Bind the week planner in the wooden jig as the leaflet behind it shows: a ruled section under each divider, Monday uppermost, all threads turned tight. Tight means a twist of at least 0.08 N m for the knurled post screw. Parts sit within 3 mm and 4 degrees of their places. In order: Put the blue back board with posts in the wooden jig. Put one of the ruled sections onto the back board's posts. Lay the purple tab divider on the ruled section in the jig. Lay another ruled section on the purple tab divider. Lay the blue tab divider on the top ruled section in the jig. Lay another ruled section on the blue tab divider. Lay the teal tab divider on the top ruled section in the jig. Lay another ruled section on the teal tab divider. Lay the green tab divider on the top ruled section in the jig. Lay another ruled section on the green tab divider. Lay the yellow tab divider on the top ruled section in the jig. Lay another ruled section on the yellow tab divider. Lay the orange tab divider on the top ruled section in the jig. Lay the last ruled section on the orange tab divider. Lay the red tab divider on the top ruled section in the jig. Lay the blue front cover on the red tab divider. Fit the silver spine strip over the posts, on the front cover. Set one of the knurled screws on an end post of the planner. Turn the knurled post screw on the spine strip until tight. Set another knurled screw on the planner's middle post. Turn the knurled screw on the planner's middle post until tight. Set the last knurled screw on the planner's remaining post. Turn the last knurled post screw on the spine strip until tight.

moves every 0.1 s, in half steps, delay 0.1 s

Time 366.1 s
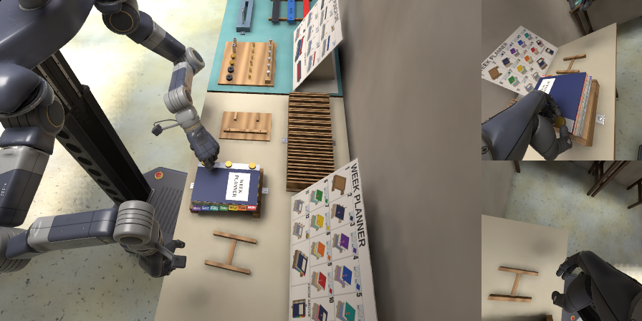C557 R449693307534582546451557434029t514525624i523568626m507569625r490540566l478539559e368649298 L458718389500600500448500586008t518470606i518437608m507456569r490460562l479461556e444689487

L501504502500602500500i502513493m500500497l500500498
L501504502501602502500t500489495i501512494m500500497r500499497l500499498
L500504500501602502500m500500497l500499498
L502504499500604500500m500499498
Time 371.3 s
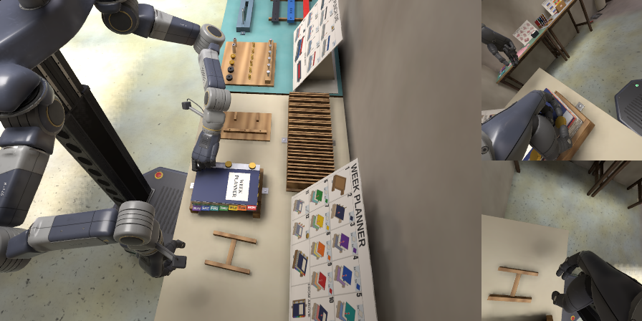C557 R449693307534582546451557434029t514525624i523568626m507569625r490540566l478539559e368649298 L459718389500600501552499585008t519470606i520437608m507456564r490459557l479459552e463669488

L499502498500606500500i500511495
L499502498500606500500e525462396
L498502496500606500500t499490496r500498499
L498502496500606500500e504460388
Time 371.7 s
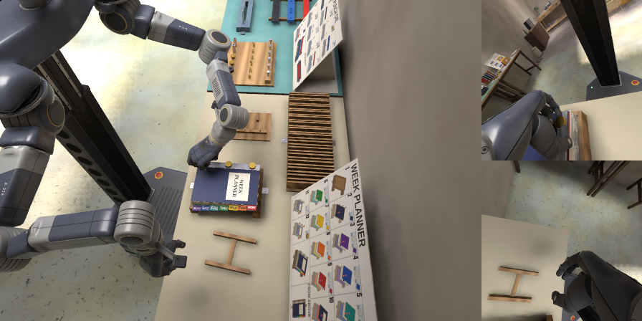C557 R449693307534582546451557434029t514525624i523568626m507569625r490540566l478539559e368649298 L458718390500600500597500524009t519470606i518437608m507455563r490458556l478458551e470662469

L497502497500606500500t498490496
L497502497501606502500e486464398
L496502495501596502500t498493497i501508497
L496502495500558500500t500498499i501502499
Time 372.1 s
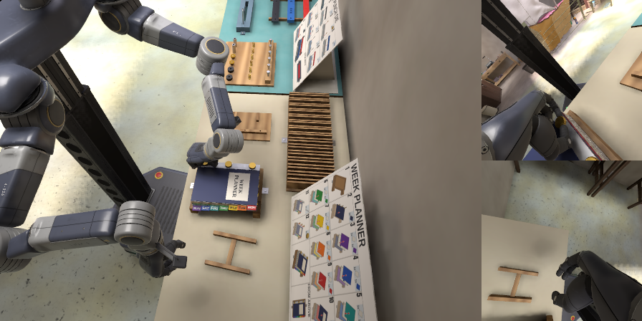C557 R449693307534582546451557434029t514525624i523568626m507569625r490540566l478539559e368650298 L459718390500600500586500449009t519470606i518437608m507455563r490457556l478458551e470654448

L494502496500512500500t500501500i500499500
L495502498500458500500t500503501i500498500e505510524
L497500499498416501500t499504501i499497500
L498498501498398501500t499503500e514530584
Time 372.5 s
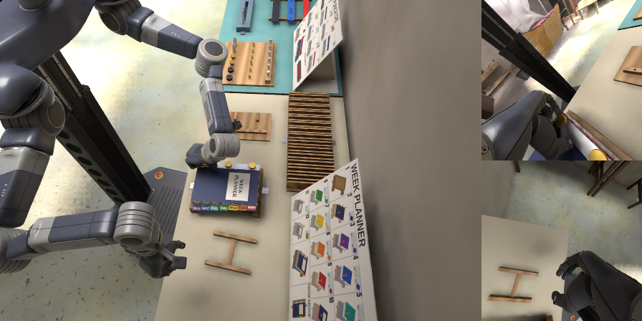C557 R449693307534582546451558435029t514525624i523568626m507569625r490540566l478539559e368649298 L458718389500600500589500455011t520472607i518435608m507455563r490457556l478458551e469653445

L499498503500394500500i500498500
L499498503500396500500i500498500m500500502r500501501l500501501e498536600
L499498503498396501500t499500500i500499500m500501506r500501502
L499498503498396501500r500502506l501502505e481536601
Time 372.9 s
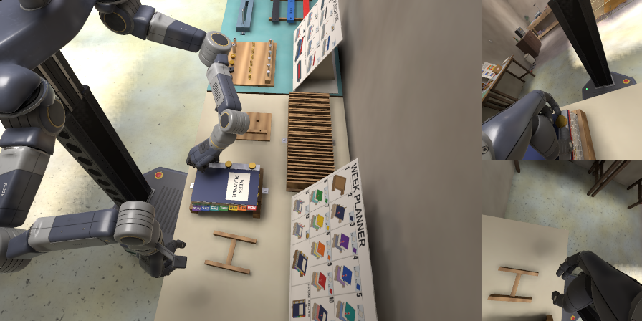C557 R449693307534582546451557434029t514525624i523568626m507569625r490540566l478539559e368649298 L458718389501600501595499531015t519474606i517432608m507455564r490457556l478459551e470661465

L499498503498396501500m500500506r500500505
L500500504498398501500t499500500m500500505r500501503l500501503
L500500504500400500500m500500505r500500502l500500502e468522570
L497498503500404500500r500500502
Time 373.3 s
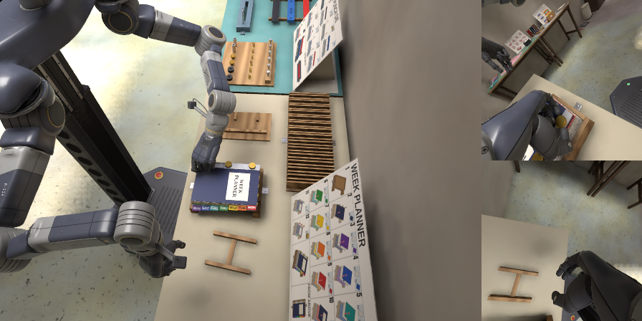C557 R449693307534582546451558434029t514525624i523568626m507569625r490540566l478539559e368650298 L459718389500600500546500589014t518474606i517432608m507456572r490459562l478461556e464669485

L497498503500406500500r500500502l500500502
L496500502500404500500r500500502
L498500501500402500500l500500502
L499498503499398498500r500500502
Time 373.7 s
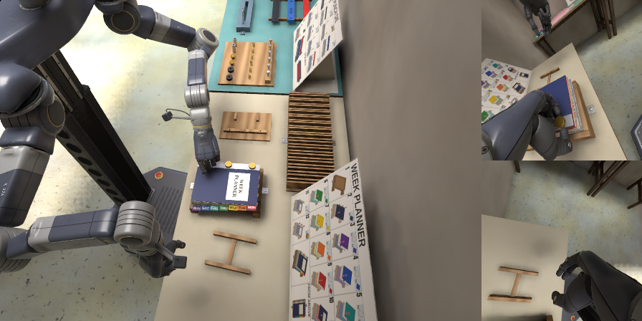C557 R449693307534582546451557434029t514525624i523568626m507569625r490540566l478539559e368649298 L458718389499600501477499597014t517474606i517432608m507456574r490459564l478461558e456676493

L500498504499396498500t500498500i500502500r500501502l501500501
L500500504502394499500t500495500i500505500e451554421
L499502503502396499500
L497502503502426499500i500505500
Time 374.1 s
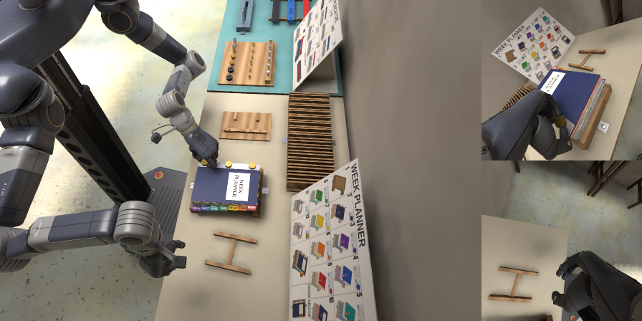C557 R449693307534582546451557434029t514525624i523568626m507569625r490540566l478539559e368649298 L459718389499600499415500553010t517471607i517435608m507456574r490460566l479461559e443690482

L498504505502468499500t501498498i501503498r500500499
Lt501493496i502508495m500500497r500500497l500500498
Lt502487494i503513493
Lt501486494i502513493m500500497r500500497l501500497
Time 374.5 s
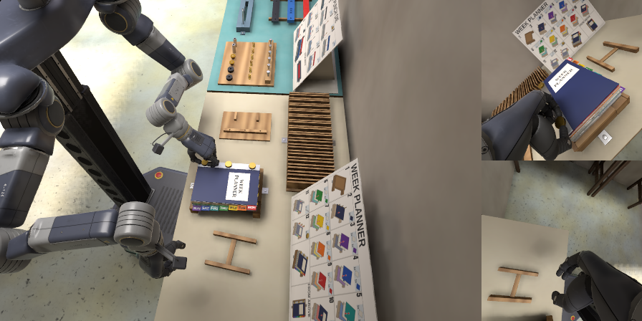C557 R449693307534582546451557434029t514525624i523568626m507569625r490540566l478539559e368649298 L459718389500600499405500532009t518470606i518437607m507456572r490460564l479461558e440693473

L499502503502530499500t501485494i502515493m500500497r500500497e512494525
L499502503502574499500t500486494m500500497l501500498
L499502503503598501500i502514493m500500497r500500497l500500498e530468581
L499504503501604502500t500487494m500500497l500500498
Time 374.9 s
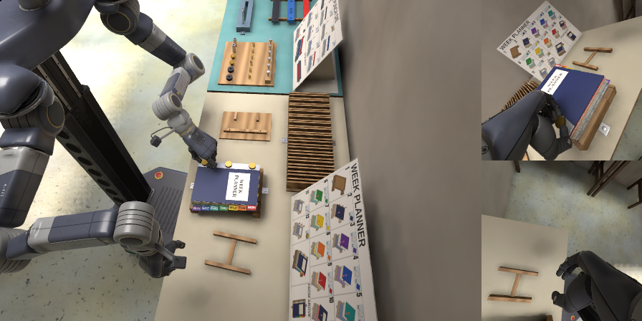C557 R449693307534582546451558434029t514525624i523568626m507569625r490540566l478539559e369650298 L459718389500600500422500562008t518470606i519437608m507456569r491460561l480461555e442691479

L499504503500604500500t500488494i502513493m500500497r499500497l500500498
L499504503500604500500i502512494m500500497l500499498
L501504502500600500500t500489495m500500497r500499498l500499498
L501504502500596500500m500499498r500499498
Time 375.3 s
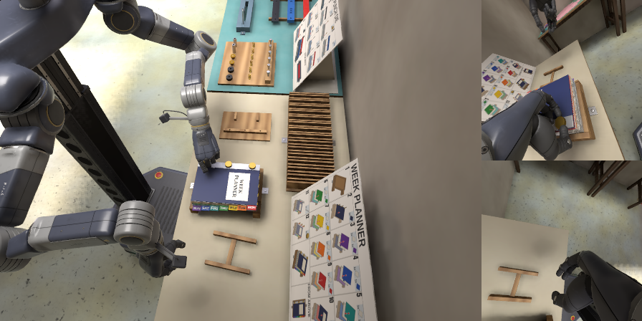C557 R449693307534582546451557434029t514525624i523568626m507569625r490540566l478539559e368649298 L458718389500600501487499599008t519470606i518437608m507456565r490460558l479460553e454678492

L501504502500596500500l500499499
L502504499500598500500
L502504499498602501500t499489495r500498499l500499499
L500504500499604503500
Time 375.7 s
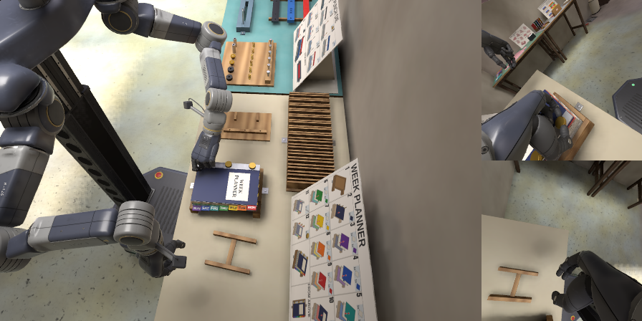C557 R449693307534582546451557434029t514525624i523568626m507569625r490540566l478539559e368649298 L458718389501600501556499583009t520470606i518437607m507455563r490459557l478459551e465666487

L499504498501606502500
L499504498500606500500e521464393
L498502496498606501500
L498502496498606501500
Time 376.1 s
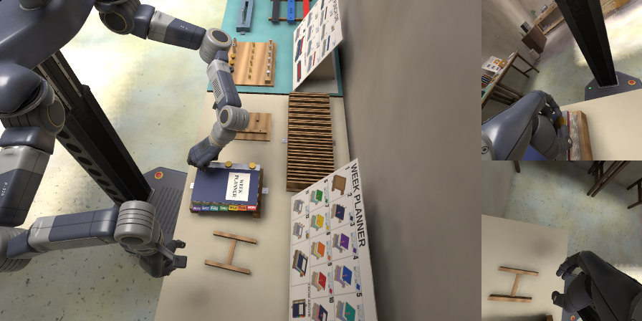C557 R449693307534582546451557434029t514525624i523568626m507569625r490540566l478539559e368649298 L458718390500600500598500520009t520470606i518437607m507455563r490457556l478458551e471660468

L497502497500606500500e491464394
L497502497500606500500
L497502497501590502500t498493497i501507497
L497502497501550502500t499499500i500501500
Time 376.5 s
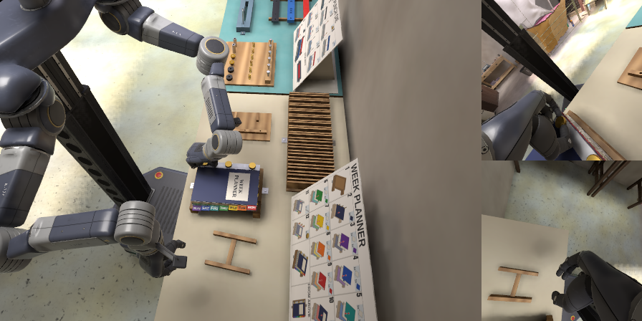C557 R449693307534582546451557434029t514525624i523568626m507569625r490540566l478539559e368650298 L458718390500600500584500446009t520470606i518437607m507455563r490457556l478458551e470653447

L495502498500500500500t500501500i500499500e498494492
L497502497497446499500t500503501i500498500e511508533
L497500499498410501500t500504501i500497500
L499498503498398501500e514532588
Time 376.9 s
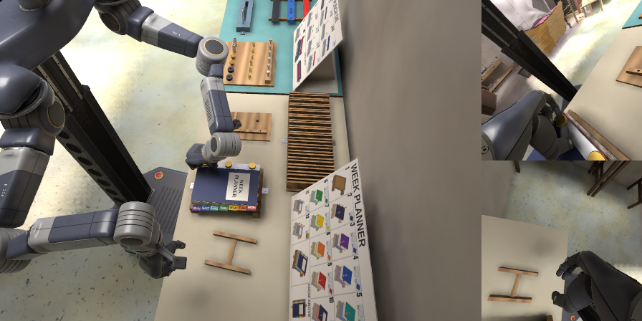C557 R449693307534582546451558435029t514525624i523568626m507569625r490540566l478539559e368649298 L458718389500600500591500458012t520472607i518435608m507455563r490457556l478458551e469652445

L500498504500396500500t499501499i499498500m500501502r500501502l500501501
L499498503500396500500m500501505r500500503l500502504e499534602
L501498502498396501500t498500499i500499500m500500506r500501503l500501503
L501498502498396501500m500500506r500502507l501501506e481532601
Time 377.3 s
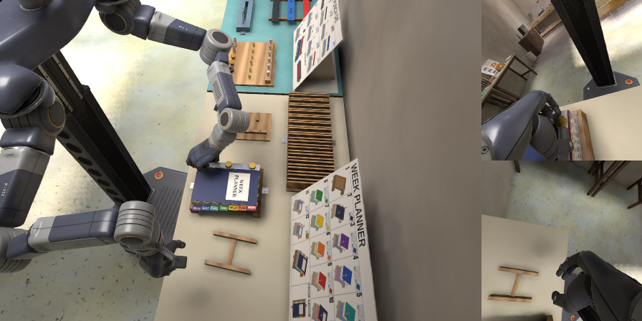C557 R449693307534582546451557434029t514525624i523568626m507569625r490540566l478539559e368650298 L459718389500600501594499534014t519474606i517433608m507456567r490458558l478460553e471660466

L499500503498396501500m500500505l501501504
L498500505500400500500m500500504l501501504
L498498505500406500500r500500502l500500502e475516564
L497498503500410500500
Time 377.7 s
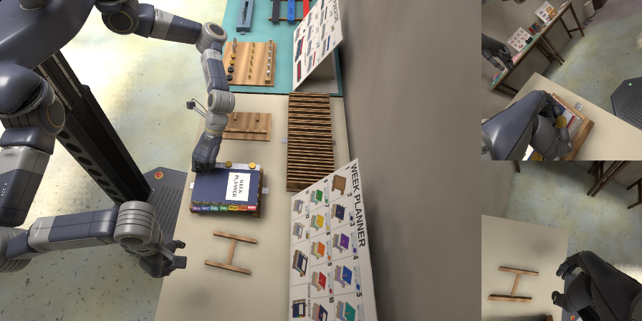C557 R449693307534582546451557434029t514525624i523568626m507569625r490540566l478539559e368649298 L459718389500600501544499590015t518474606i517432608m507456573r490460565l479461558e466666486

L496500502500412500500m500500501
L496500502498410501500
L499498503497408499500
L500498504499404498500
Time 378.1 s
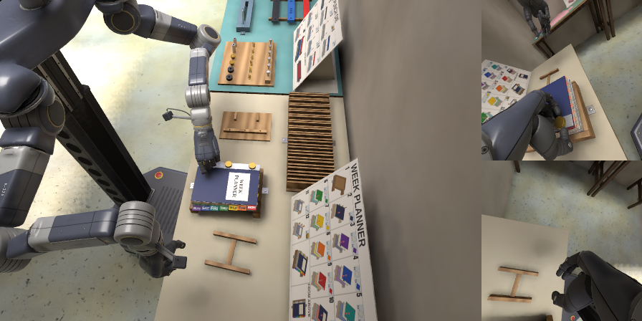C557 R449693307534582546451557434029t514525624i523568626m507569625r490540566l478539559e368649298 L458718389499600500479500598015t518474606i517432608m507456574r490460565l479461559e459673493

L501500502502398499500
L501500502502394499500t500495500i501505500e452560421
L499500503502394499500
L498502505502418499500i500505500
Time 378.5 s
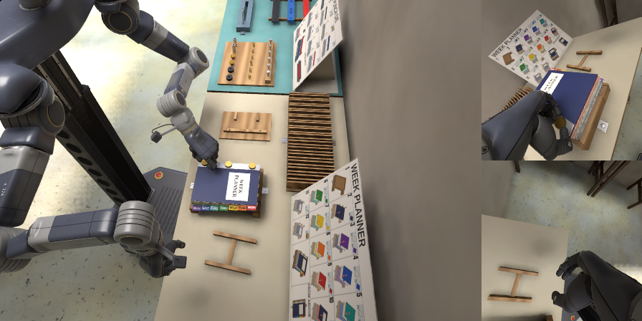C557 R449693307534582546451557434029t514525624i523568626m507569625r490540566l478539559e368649298 L459718389499600499417500556011t518472606i518435608m507456574r490460565l479461559e446688483

L496504506502458499500t500500499i500501499
L499504507504512498500t500495498i501506497m500500498r500500499l500500498e508494507
L500502504504564500500t501491496i502509495m500500497r500500497
L500502504503596501500t500496499i501505498m500500497l501500497e532466580
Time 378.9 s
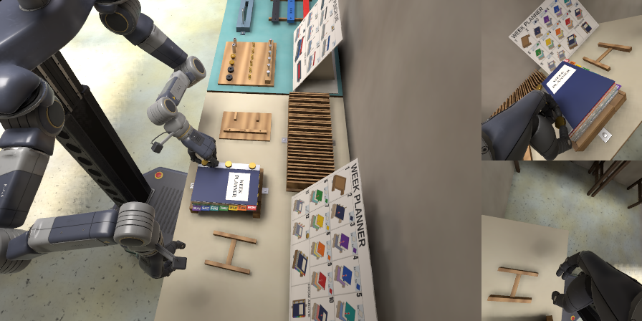C557 R449693307534582546451558435029t514525624i523568626m507569625r490540566l478539559e369649298 L459718389500600500410500544009t518470606i518437607m507456573r491460565l478461558e444691475

L500502504500606500500t500494498i501506497m500500497r500500497
L499502503500604500500t500493497i501508496m500500497r500500497l501499498e560430567
L499504503500602500500t499492496i501509495m500500497l500499498
L501504502501600502500t500490495i502511494m500500497r500500497l500500498
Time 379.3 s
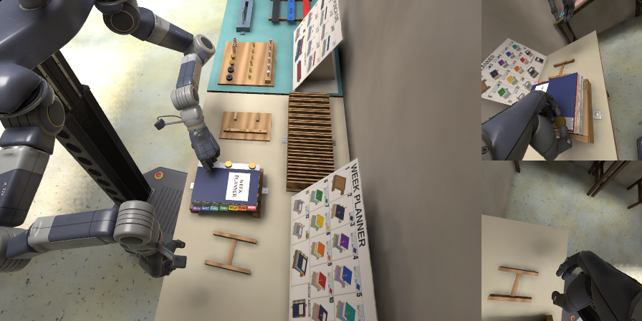C557 R449693307534582546451557434029t514525624i523568626m507569625r490540566l478539559e368650298 L458718389500600501465499594009t518470606i518436607m507456569r491460561l479460555e453681490

L501502502501594502500t500489495i502512494m500500497l500500498
L503502501500592500500i502513494m500500497r499499497l500499498
L502502499498594501500t500488495m500500497l500499498
L502502499498596501500l500499498
